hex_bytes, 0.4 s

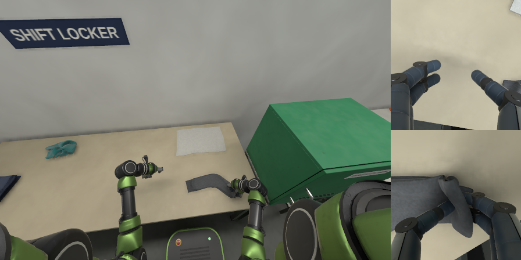R 252 916 273, -4 100 3, 81 5 -58, 3, tips 0 -10 141, 12 11 143, -12 10 143. L -256 780 341, -3 97 26, 96 -5 29, 45, tips 0 32 146, 12 -30 147, -12 -31 147. Base. Head -5 48. Camera 1732, 0 74 67, 100 0 0

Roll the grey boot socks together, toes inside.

7FD7FF7FE800800800DB180079582E800866823800868824800800800800800800A3F800800800800800800800800800800800800800800
